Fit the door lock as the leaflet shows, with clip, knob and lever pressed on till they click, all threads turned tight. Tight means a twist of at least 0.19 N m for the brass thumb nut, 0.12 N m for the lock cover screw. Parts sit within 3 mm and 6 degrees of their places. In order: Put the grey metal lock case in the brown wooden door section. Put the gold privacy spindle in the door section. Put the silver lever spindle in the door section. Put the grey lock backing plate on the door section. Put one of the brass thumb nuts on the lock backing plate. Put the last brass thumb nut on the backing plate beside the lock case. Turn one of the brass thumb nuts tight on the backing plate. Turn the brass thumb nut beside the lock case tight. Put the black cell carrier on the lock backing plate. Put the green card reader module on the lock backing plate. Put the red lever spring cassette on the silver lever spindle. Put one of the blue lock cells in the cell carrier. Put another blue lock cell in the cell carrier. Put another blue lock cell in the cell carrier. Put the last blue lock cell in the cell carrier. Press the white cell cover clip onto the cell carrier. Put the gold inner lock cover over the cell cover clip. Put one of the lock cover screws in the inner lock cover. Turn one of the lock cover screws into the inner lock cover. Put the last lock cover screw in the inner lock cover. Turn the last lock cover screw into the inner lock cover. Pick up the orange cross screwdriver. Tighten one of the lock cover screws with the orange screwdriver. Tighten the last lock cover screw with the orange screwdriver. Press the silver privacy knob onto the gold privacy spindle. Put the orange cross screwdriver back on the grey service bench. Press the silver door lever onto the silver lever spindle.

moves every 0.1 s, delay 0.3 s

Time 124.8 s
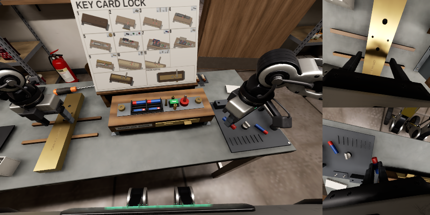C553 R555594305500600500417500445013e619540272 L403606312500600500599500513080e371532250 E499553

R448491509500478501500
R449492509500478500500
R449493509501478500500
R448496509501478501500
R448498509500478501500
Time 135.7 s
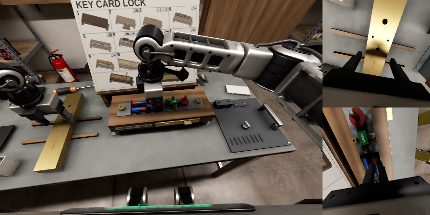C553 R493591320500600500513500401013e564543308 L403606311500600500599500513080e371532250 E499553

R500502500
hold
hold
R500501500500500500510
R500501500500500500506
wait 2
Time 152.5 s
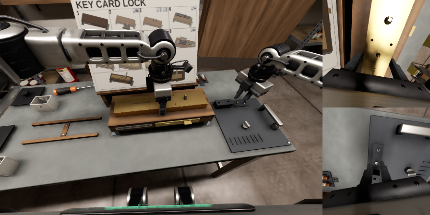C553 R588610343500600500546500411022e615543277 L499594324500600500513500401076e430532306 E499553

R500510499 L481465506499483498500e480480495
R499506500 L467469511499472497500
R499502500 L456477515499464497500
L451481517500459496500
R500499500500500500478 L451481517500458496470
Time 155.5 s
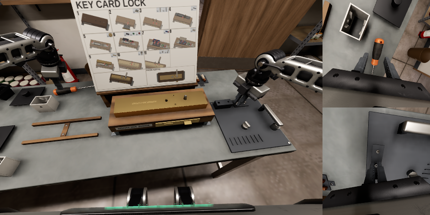C553 R588615342500600500546500411008e615544277 L381605362469595507469483594046e395536288 E499553

L501500500
R500499500
R500493500
R498485500500498500500
R490478497500492500500
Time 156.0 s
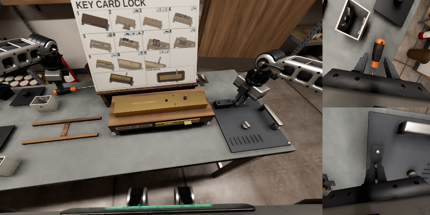C553 R588615342500600500546500411008e615544277 L380607362468595507469483594046e395538289 E499553

R481473494500485500500
R469472491499476500500
R460473488499469500500
R455474487500466500500
R455474487500465500500
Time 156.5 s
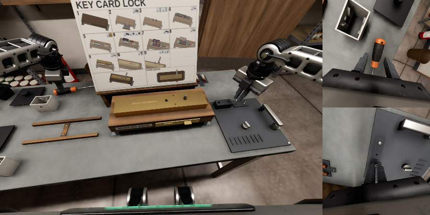C553 R582604341500600501559500419008e615542277 L380607362468595507469483594046e395538289 E499553

R455474487499465500500
R455474487499465500500e485491519
R455475487500465500500e483489520
R454476486500464500500
R452480486499463500500
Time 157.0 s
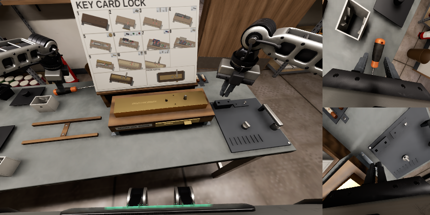C553 R558590334500600500596500470008e611539283 L381607362468595507469483594046e395538288 E499553

R451485486499462500500
R450489485500461500500
R450493485500461501500
R452502486500463501500
R458511488500468500500
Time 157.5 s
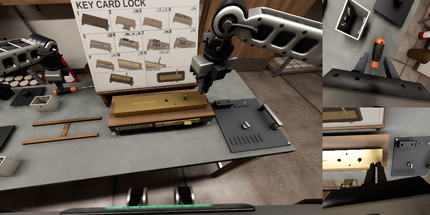C553 R533580327500600500592500538008e599534295 L381608362468595507469483594046e396538288 E499553

R473516492500479500500
R488516497500491501500
R497511499500498501500
hold
R500500500500500500500
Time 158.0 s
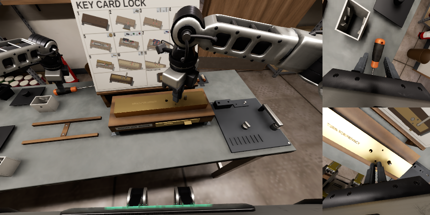C553 R513583321500600500559500581008e583536304 L381608362468595507469483594046e396538289 E499553

hold
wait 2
R500501500
R500502500
R500503499
R500503499
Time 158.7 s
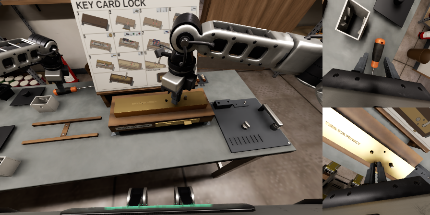C553 R512585320500600500558500581008e582537304 L381608362468595507469483594046e395538289 E499553

R500504500
R500505500
R500505500
R500504500
R500503500
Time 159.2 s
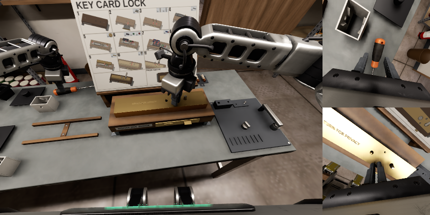C553 R512587320500600500559500581008e582538304 L381608362468595507469483594046e395538289 E499553

R500502500
hold
hold
R500501500500523500500
R500501500500547500500
R500501500500556500500
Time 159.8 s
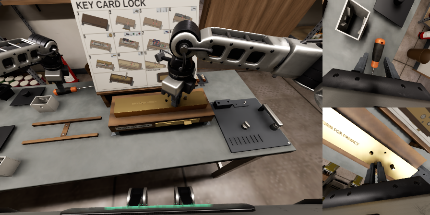C553 R512588320500600500559500581007e582539304 L381607362468595507469483594046e395538289 E499553

R500501501500557500500
R500501501500557500500
R500501501500558500500
R500501501500558500500
R500501501500557500500
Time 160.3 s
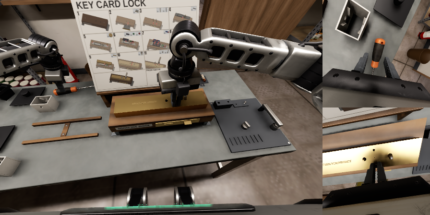C553 R512588320500600500600500510007e582540304 L381608362468595507469483594046e395538289 E499553

R500501501500557500500
R500501501500557500500
R500501501500557500500
R500501501500557500500
R501501501500557500500
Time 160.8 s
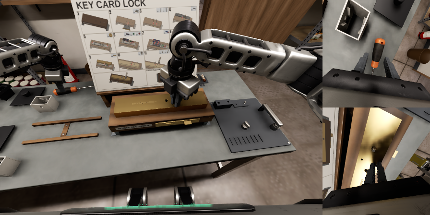C553 R512588320500600500558500419007e582543303 L381607362468595507469483594046e395538289 E499553

R501501501500557500500
R501501501500557500500e499497501
R501501500500557500500e502493501
R501501500500557500500
R501501500499557500500
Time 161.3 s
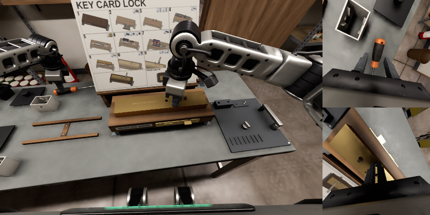C553 R512588320500600500459500409007e581546303 L381608362468595507469483594046e396538289 E499553

R501501500499557500500
R501501500500557500500e499502500
R501501500500557500500e501494501
R501501500499557500500
R500501500499557500500
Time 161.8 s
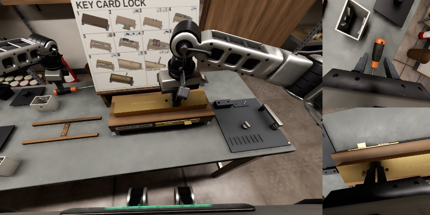C553 R512588320500600500400500490007e582545303 L381607362468595507469483594046e396538289 E499553

R500501500500557500500
R500501500500557500500
R500501500500554500510
R500501500500534500507
R500500500500513500500
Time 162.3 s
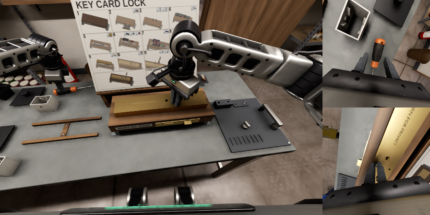C553 R512588320500600500442500581007e582545303 L380607362468595507469483594046e395538289 E499553

hold
hold
hold
hold
hold
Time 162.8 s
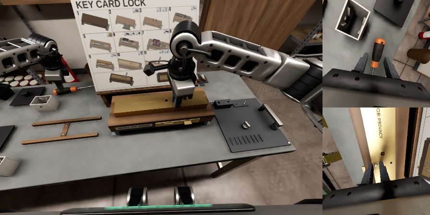C553 R512588320500600500480500598014e581547302 L381607362468595507469483594046e395538289 E499553

hold
R500500500500476500500
R500500500500453500500
R500500500500444500500
R500500500500444500500
R500500500500443499500
R500500500500443500500
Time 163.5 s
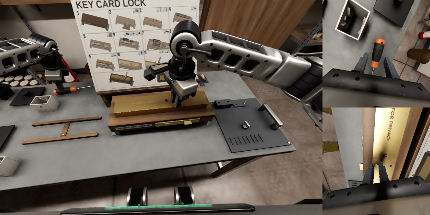C553 R512588320500600500448500586014e581546303 L381607362468595507469483594046e395538288 E499553

R500500500500443500500
R501500500500443500500
R500500500500443500500
R500500500500443500500
R500500500500443500500
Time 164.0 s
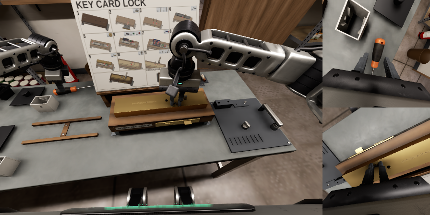C553 R512588320500600500400500498014e582543303 L381607362468595507469483594046e395538288 E499553

R500500500500443500500
R500500500500443500500
R500500500500444500500
R500500500500444500500
R500500500500443500500
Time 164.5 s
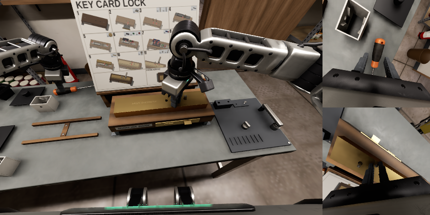C553 R512588320500600500452500412014e582540304 L381607362468595507469483594046e395538288 E499553

R500500500500443500500
R500500500500443500500
R500500500500443500500
R500500500500443500500
R500500500500443500500
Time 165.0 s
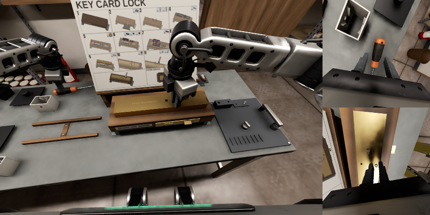C553 R512588320500600500551500414014e582538304 L381607362468595507469483594046e395538288 E499553

R500500500500443500500
R500500500500443500500
R500500500500443500500
R500500500500443500500
R500500500500447499485
